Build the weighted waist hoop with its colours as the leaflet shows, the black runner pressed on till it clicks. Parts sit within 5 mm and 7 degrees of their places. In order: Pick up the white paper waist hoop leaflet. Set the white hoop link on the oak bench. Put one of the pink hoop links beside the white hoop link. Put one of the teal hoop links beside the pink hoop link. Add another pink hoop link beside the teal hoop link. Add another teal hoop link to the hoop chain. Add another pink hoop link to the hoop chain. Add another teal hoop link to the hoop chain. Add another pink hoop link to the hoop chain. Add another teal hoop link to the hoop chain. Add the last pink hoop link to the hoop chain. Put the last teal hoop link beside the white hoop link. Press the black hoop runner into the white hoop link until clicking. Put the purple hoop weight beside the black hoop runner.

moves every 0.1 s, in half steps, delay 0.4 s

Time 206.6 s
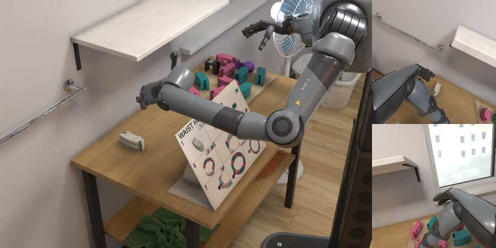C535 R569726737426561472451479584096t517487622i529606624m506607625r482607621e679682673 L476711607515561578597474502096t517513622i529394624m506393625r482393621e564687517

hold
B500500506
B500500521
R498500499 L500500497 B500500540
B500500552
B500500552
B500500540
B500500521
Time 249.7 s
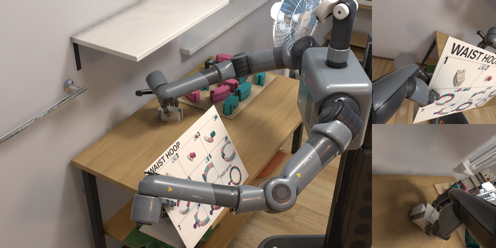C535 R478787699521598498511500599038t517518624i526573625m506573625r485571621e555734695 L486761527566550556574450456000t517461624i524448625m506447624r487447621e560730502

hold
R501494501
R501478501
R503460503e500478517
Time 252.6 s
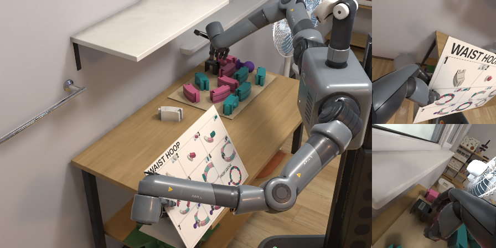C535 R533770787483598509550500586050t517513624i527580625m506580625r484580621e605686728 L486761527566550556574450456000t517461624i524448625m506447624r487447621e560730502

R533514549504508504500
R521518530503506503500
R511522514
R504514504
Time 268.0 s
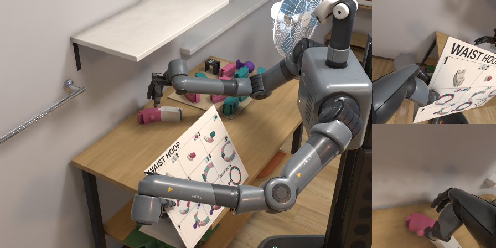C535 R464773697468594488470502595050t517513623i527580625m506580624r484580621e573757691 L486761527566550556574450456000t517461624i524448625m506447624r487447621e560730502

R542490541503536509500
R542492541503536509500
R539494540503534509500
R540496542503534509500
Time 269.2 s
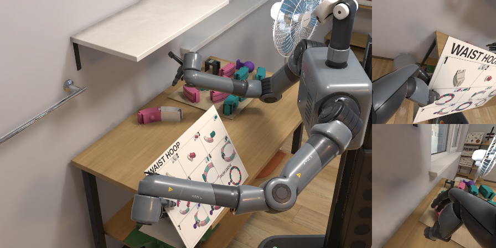C535 R489766726451584523545502589050t517513623i527580625m506580624r484580621e584762693 L486761527566550556574450456000t517461624i524448625m506447624r487447621e560731502

R537502539508534506500e491512473
R537504539508534506500e487514463
R537508539511534506500e484510463
R537510539511536506500e481506466
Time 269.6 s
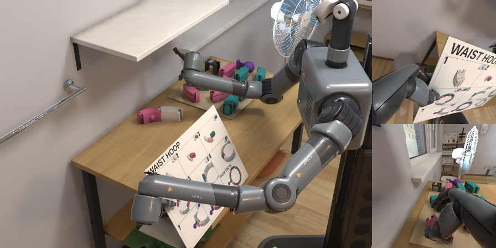C535 R498766736454580540567501574050t517513623i527580625m506580624r484580621e585763692 L486761527566550556574450456000t517461624i524448625m506447624r487447621e560730502

R536510540510536504500e478502468
R536510540511534503500e475500471
R533512535510530502500e476498475
R528514529507526502500e481496480
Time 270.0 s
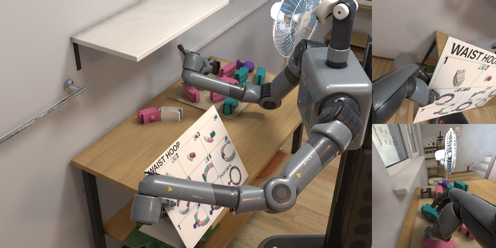C535 R507767746464574557585500552050t517513623i527580625m506580624r484580621e582766684 L486761527566550556574450456000t517461624i524448625m506447624r487447621e560730502

R519518520507518502500e485496481
R511524512506510500500e489500477
R504520504e492502483
R501512501
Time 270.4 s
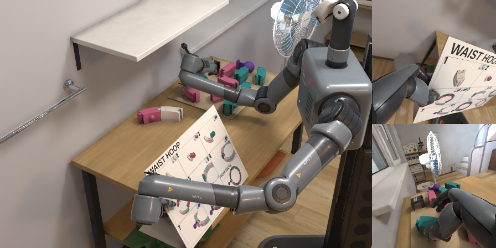C535 R515769755478569569595500530050t517513623i527580625m506580624r484580621e577765678 L486761527566550556574450456000t517461624i524448625m506447624r487447621e560731502

hold
hold
hold
hold
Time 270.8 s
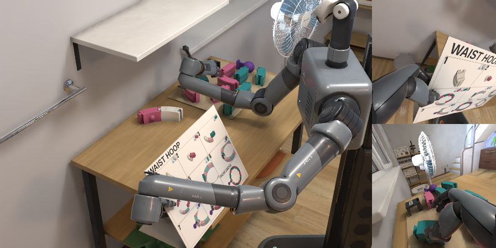C535 R517773757483567573597500524050t517513623i527580625m506580624r484580621e575765675 L486761527566550556574450456000t517461624i524448625m506447624r487447621e560730502

R499506499
R496514498
R497524500
R500530500
R501536499
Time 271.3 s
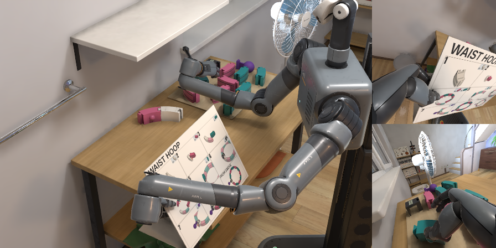C535 R517774757482566573597500524050t517513623i527580625m506580624r484580621e575766675 L486761527566550556574450456000t517461624i524448625m506447624r487447621e560731502

R500538500
R500530500
R500522500
R500516500
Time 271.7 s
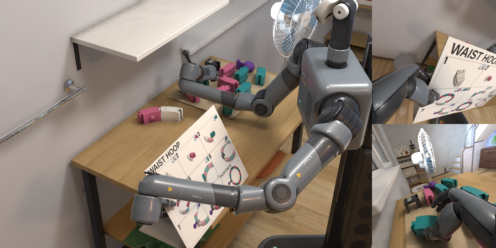C535 R517780757483566573597500524050t517513623i527580625m506580624r484580621e576766674 L486761527566550556574450456000t517461624i524448625m506447624r487447621e560731502

R500512500
hold
hold
hold
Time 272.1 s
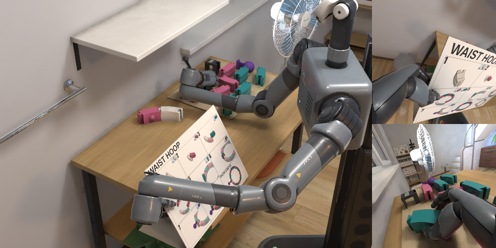C535 R517786757483566573597500524050t517513623i527580625m506580624r484580621e576767673 L486761527566550556574450456000t517461624i524448625m506447624r487447621e560731502

Rt500505500i500495500m500495500r500495500
hold
Rt500505500i500495500r500495500
Rt500504500i499495500m500496500r500494500
R501500501t500504500i499495500m500496500r501494500
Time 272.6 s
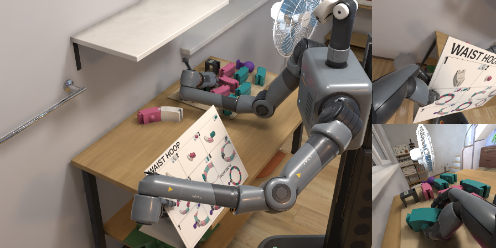C535 R517787757482567573597500524048t517514623i526579625m506579624r485579621e577767673 L486761527566550556574450456000t517461624i524448625m506447624r487447621e560731502

Rt500499500i499494500m500496500r501494500
Ri500500499m500495500r501494500
Ri500501500m500495500r501494500
Rm500495500r501494500
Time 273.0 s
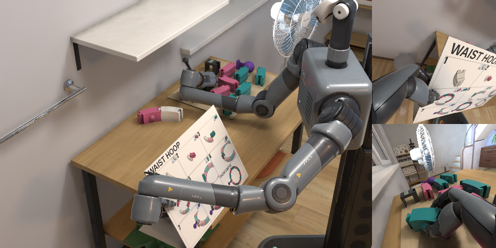C535 R517787757482566573597500524037t517519623i526573625m506573624r485572621e577767673 L486761527566550556574450456000t517461624i524448625m506447624r487447621e560731502

Rt500507500i500497500m500499500r500498499
Rt501521496i499489498m500498499r500500499
Rt503533491i499483495m500494497
R500488500t503534490i499483495m500491497r500495498
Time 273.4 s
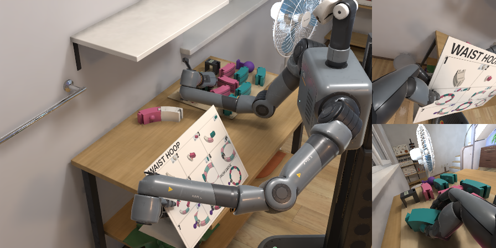C535 R517787757482566573597500524038t517516624i526573625m506568625r486565622e577767673 L486761527566550556574450456000t517461624i524448625m506447624r487447621e560731502

R500466500t503534489i498481494m500488496
R500442500
R501424499
R492426488500492500500
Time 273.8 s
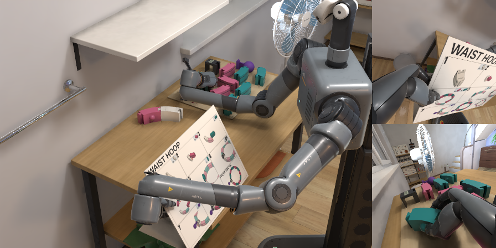C535 R517786757483567573597499524032t517521623i526570624m506569624r486567621e577767673 L486761527566550556574450456000t517461624i524448625m506447624r487447621e560731502

R475446474500478500500
R465466464500468500500
R463478461500464500500
R463486461500462500500 Lm500505498r500506497
